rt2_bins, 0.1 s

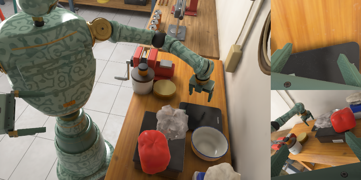R 385 -114 362, 23 94 -26, 91 -30 -28, 110. L 433 601 76, 4 17 -98, 92 39 10, 89. Camera 881 -85 878, -59 37 -72, 53 85 1

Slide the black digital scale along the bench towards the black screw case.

0 128 128 128 128 128 128 0 132 129 129 134 129 116 48
